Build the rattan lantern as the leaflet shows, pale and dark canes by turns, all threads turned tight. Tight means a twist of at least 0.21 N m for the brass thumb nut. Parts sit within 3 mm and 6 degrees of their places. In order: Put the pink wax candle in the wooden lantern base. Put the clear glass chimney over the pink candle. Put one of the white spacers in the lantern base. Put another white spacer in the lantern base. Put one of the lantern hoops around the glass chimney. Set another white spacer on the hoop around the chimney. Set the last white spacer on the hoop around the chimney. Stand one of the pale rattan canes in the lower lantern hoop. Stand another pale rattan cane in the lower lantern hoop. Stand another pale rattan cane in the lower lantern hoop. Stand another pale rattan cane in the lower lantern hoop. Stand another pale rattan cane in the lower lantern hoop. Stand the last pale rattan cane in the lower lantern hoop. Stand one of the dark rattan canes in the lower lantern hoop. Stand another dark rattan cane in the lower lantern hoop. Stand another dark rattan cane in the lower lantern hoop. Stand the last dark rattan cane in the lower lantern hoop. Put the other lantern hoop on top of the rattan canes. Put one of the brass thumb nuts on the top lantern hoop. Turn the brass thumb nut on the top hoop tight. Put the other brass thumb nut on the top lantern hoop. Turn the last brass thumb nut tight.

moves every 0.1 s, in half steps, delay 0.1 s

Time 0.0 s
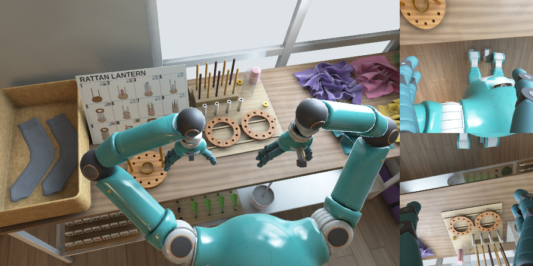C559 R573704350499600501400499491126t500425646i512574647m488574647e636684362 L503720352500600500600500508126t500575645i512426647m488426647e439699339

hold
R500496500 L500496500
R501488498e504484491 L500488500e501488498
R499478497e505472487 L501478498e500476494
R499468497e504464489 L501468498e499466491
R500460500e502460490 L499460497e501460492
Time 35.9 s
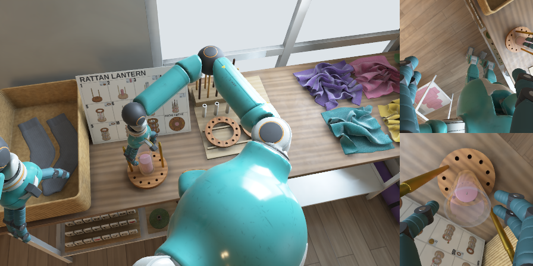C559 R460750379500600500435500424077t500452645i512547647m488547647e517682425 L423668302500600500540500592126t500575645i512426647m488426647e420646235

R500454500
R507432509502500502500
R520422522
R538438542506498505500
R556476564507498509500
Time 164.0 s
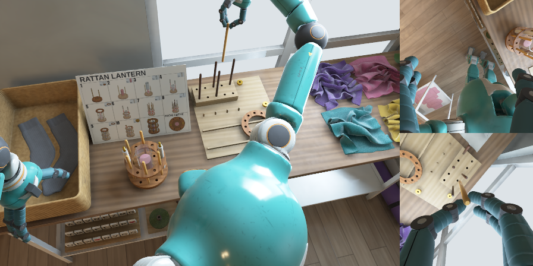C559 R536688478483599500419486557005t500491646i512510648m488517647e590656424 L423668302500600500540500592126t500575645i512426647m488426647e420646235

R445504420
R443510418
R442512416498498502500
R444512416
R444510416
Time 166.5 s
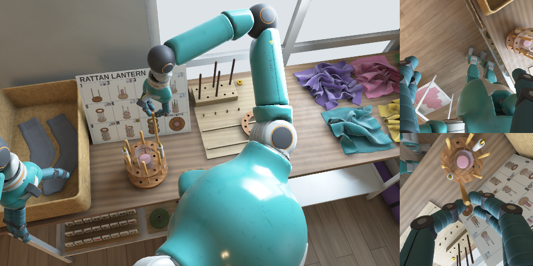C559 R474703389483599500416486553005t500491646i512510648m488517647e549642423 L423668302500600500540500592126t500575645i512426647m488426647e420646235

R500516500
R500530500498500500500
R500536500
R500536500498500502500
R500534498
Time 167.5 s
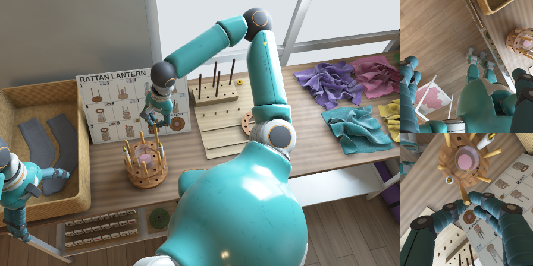C559 R473719389482598499416486553005t500491646i512510648m488517647e547647426 L423668302500600500540500592126t500575645i512426647m488426647e420646235

R500566500
R502564500
R500552500
R500540500
R500532500
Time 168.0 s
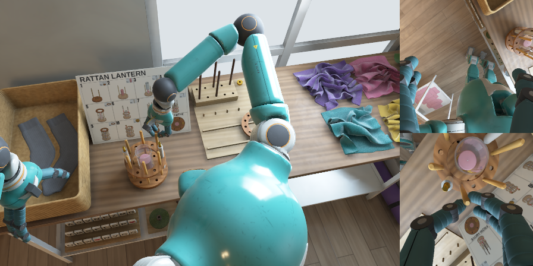C559 R473735390483598499416486553005t500491646i512510648m488517647e543654428 L423668302500600500540500592126t500575645i512426647m488426647e420646235

R500528500
R500516500
hold
hold
Rt500499500i500498499
Rt500499500i500499500
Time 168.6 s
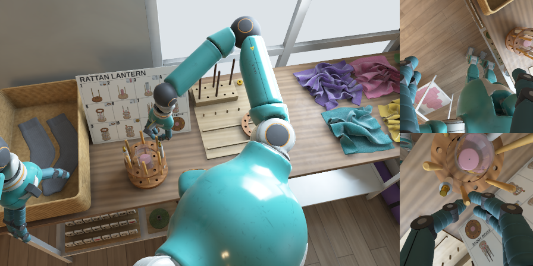C559 R473740390482598499416486553005t500491646i512510648m488517647e541657429 L423668302500600500540500592126t500575645i512426647m488426647e420645235

Ri500501500m500501500
R502494502t500499500i500502500m500503500
R505472509t500497500i500503500m500504500e516480496
R514452519500498500500t500496500i500504500m500505500
R534462545500494500500t500493500i500506499
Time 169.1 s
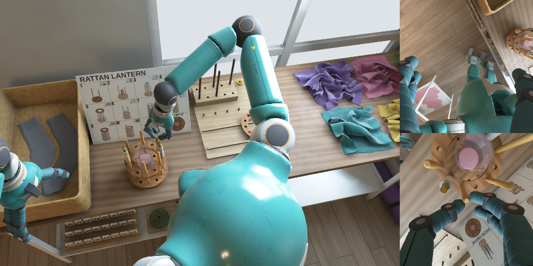C559 R474737390483598499416486553010t500489646i512513648m488519647e543655429 L423668302500600500540500592126t500575645i512426647m488426647e420646235

R552484571500488498500i500504499m500499500
R560494586500488498500i500502499m500496500
R562496586500488500500m500495500
R562496584502488500500
R560496584502488500500
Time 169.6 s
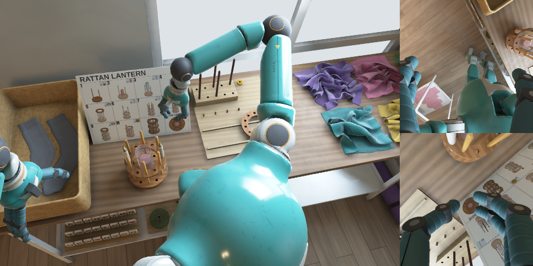C559 R487732409483599497412486545019t500482646i512517647m488519647e567657431 L423668302500600500540500592126t500575645i512426647m488426647e420645235

R560496586502486500500
R560498586500486498500
R560498584500488498500
R560496584502488500500
R562496584502488500500
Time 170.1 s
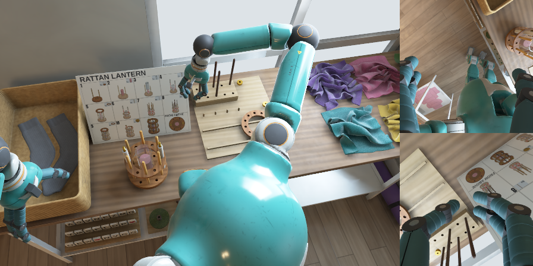C559 R505731432484599495407486534018t500482646i512518647m488517647e587661427 L423668302500600500540500592126t500575645i512426647m488426647e420645235

R562496584500488500500
R560496586502486500500
R560498584502486498500
R560496584500488498500
R557498580502488500500
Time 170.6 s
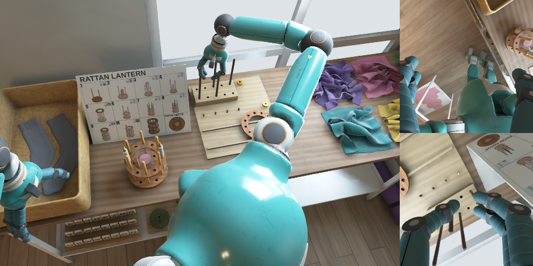C559 R522730455484599494404486522018t500482646i512518647m488517647e596663424 L423668302500600500540500592126t500575645i512426647m488426647e420645235

R543510558502490500500
R527520537
R510518517
R503510508500498500500
hold
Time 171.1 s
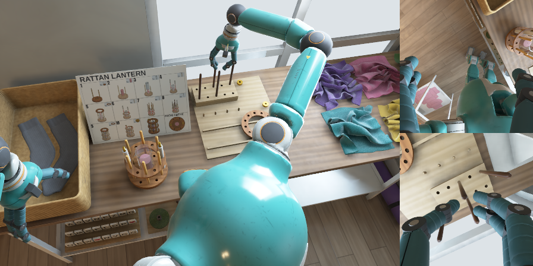C559 R532732469485599493402486516018t500482646i512518647m488517647e596664424 L423668302500600500540500592126t500575645i512426647m488426647e420645235

hold
hold
R500516500
R500532500
R500534500
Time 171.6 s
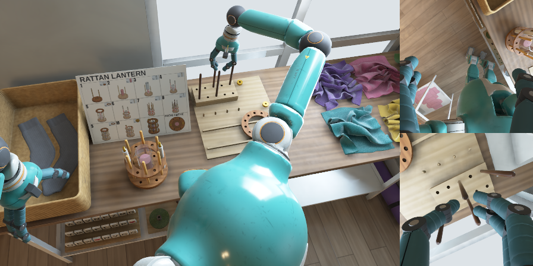C559 R533735469485599493402486515018t500482646i512518647m488517647e595664424 L423668302500600500540500592126t500575645i512426647m488426647e420645235

R500528500
R500516500
hold
hold
Rt500505500i500496501
hold
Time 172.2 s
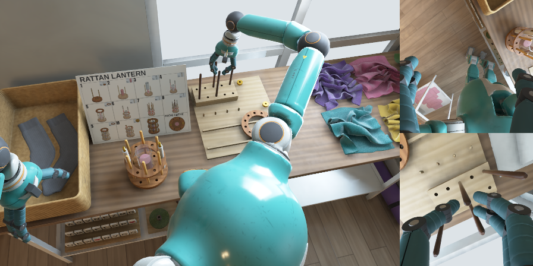C559 R532740470485599493402486515018t500482646i512517647m488517647e594665425 L423668302500600500540500592126t500575645i512426647m488426647e420645235

Rt500506500
Rt500506499i500495499
Ri500494499
hold
Ri500494499
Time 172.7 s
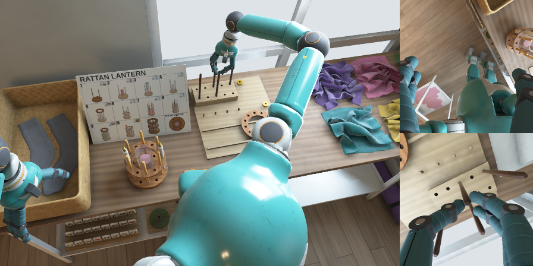C559 R532740470485599493402486515007t500490646i512512647m488517647e594665425 L423668302500600500540500592126t500575645i512426647m488426647e420645235

Rt500503500i500494498
Rt500504500i500493498
Rt500506499i500492497
Rt500506498
Rt500506497
R500496500
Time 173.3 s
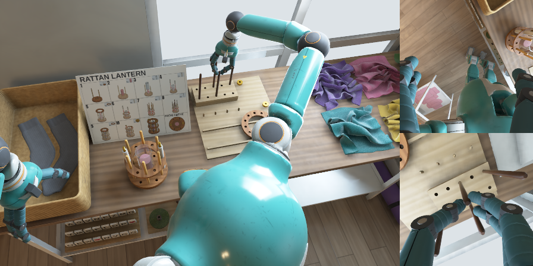C559 R532740470485599493402486515006t500491646i512510648m488517647e594665425 L423668302500600500540500592126t500575645i512426647m488426647e420645235

R500470500
R500438500
R500414500502496500500
R500400500500490498500
R498396498500486498500
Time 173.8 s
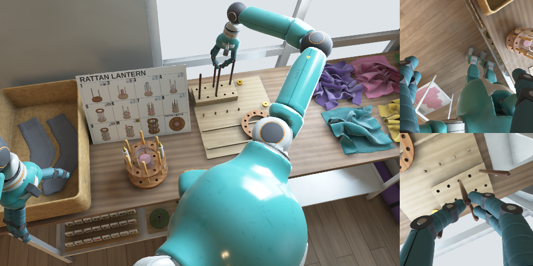C559 R533728470485599493402486514006t500491646i512511648m488517647e596664424 L423668302500600500540500592126t500575645i512426647m488426647e420645235

R493400493500484500500
R480408476500482500500
R464424454498480500500
R452446435498480500500
R443468424500480500500
